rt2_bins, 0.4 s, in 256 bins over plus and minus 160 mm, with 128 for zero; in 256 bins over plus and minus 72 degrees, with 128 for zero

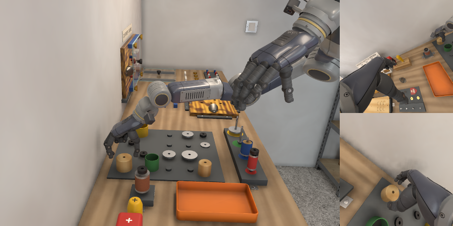R 757 -246 59, 0 0 -100, 98 -19 0, 64, tips 15 8 124, 24 88 126, 6 86 125, -10 40 66, -22 39 59. L 506 106 376, 0 0 -100, -100 0 0, 96, tips 15 12 123, 21 -106 124, 4 -106 125, -13 -107 122, -28 -104 102. Base. Camera 821 569 574, -24 -88 -41, -97 24 4

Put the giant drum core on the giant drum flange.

0 128 128 112 127 128 128 93 128 128 128 128 127 128 128 127 128 128 128 128 128 128 128 128 128 128 128 128 128 0 128 128 128 128 128 128 128 128 128 128 128 128 128 128 128 128 128 128
